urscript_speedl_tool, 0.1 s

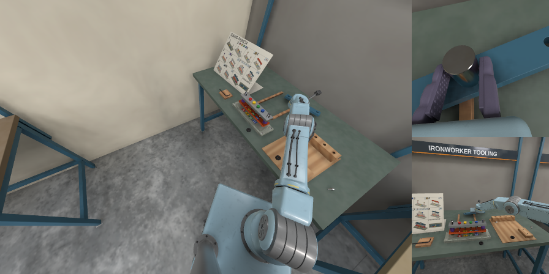R 683 659 701, 74 48 48, 54 1 -84, 36. Camera 700, 0 84 54, 100 0 0

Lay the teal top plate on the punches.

speedl(in_tool([0.000, 0.000, 0.000, 0.00, 0.00, 0.00]), a=5)
rq_move(255)
